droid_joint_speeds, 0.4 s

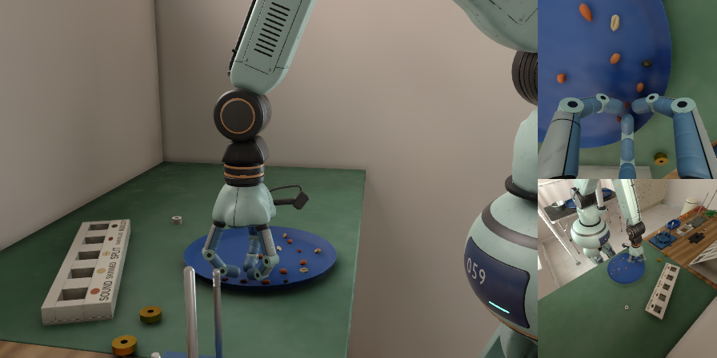R joints 14 36 115 8 22 -84, 415 -103 16, 1 2 -100, 45 89 2, 15, tips 0 -15 132, 13 8 132, -13 8 132. Torso joints 281. Base. Camera 523 631 363, -19 -95 -25, -98 20 0

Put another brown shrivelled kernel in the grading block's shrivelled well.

[0.01, 0.06, 0.00, 0.11, -0.08, -0.13, 0.89, 0.000, 0.000, 0.000, 0.000, 0.000, 0.000, 0.000, 0.000, 0.000, 0.000, 0.000, 0.000, 0.000]
